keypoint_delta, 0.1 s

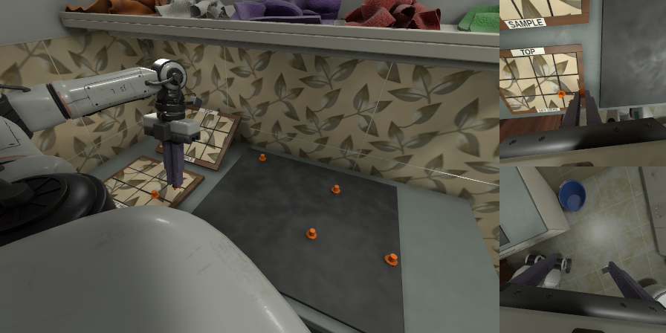R 477 256 -170, 0 100 0, 56 0 -83, 128. L -198 394 447, -9 97 -23, 93 -1 -37, 12. Base. Head 56 38. Camera 475, 0 62 79, 100 0 0

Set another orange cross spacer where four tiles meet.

R500500500 L473510536493502503502501502 B500500500
